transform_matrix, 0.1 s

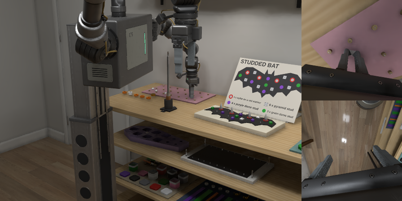R 477 -416 450, 0 0 -100, 0 100 0, 110. L 175 682 23, 0 0 -100, -50 86 0, 17. Base. Camera 804 -1465 679, -37 88 -29, 92 38 -2
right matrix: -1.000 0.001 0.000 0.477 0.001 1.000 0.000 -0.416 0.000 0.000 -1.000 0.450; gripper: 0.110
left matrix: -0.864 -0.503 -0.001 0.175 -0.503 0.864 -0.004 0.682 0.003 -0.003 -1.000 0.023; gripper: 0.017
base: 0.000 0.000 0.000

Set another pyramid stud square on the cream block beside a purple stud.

left matrix: -0.864 -0.503 -0.001 0.174 -0.503 0.864 -0.004 0.681 0.003 -0.003 -1.000 0.030; gripper: 0.000
